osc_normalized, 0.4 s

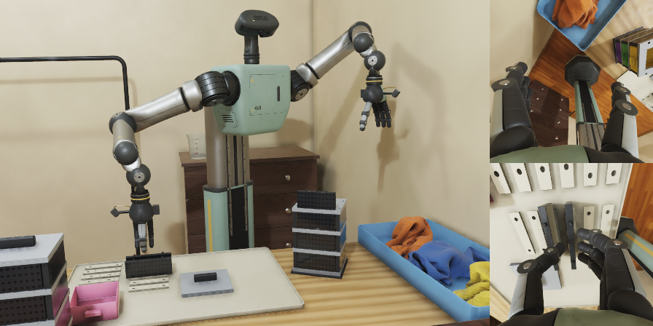R 115 -581 101, 0 1 -100, -83 55 0, 18, tips 0 -18 145, 23 17 147, 0 17 146, -23 17 147. L 482 202 445, 0 0 -100, 0 -100 0, 126, tips 0 76 145, 23 -74 147, 0 -74 147, -23 -74 147. Base. Camera 1373 -1314 607, -71 68 -17, 69 72 -3

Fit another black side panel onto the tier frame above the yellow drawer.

[0.000, -0.003, -0.164, -0.006, 0.003, 0.000, 0.74, 0.000, 0.021, -0.001, 0.000, -0.020, -0.004, 0.000, -0.013, 0.000, 0.000, -0.023, 0.001, 0.000, 0.000, 0.000, 0.000, 0.000, 0.000, -1.00, 0.000, 0.000, 0.000, 0.000, 0.000, 0.000, 0.000, 0.000, 0.000, 0.000, 0.000, 0.000, 0.000, 0.000, 0.000]
